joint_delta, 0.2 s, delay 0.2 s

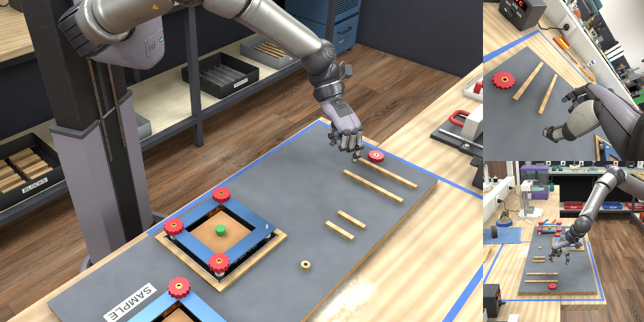R joints 123 7 26 79 99 49 -78, 621 -117 84, 0 0 -100, 78 -63 0, 38, tips 13 5 104, 12 73 105, 5 37 62, -9 34 55. Torso joints 778. Camera 690 -921 660, -28 74 -61, 94 35 0

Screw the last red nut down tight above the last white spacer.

R330414589197538505262501t499500500i500500500m500500500r500500500
